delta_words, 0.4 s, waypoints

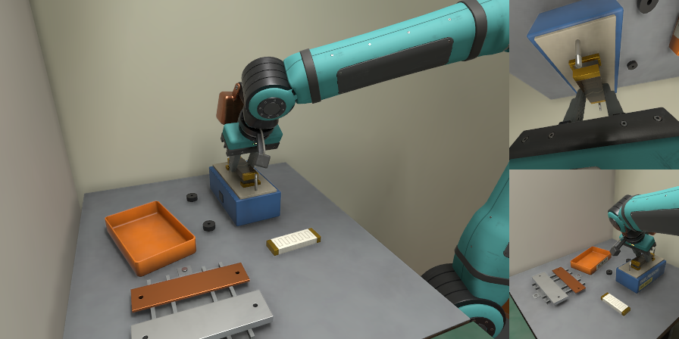R -27 303 689, -22 84 50, -91 0 -41, 33. Camera 402, 0 42 91, 100 0 0

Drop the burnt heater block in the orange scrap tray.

R left 25 up 43 near 22 ccw 8 close 8
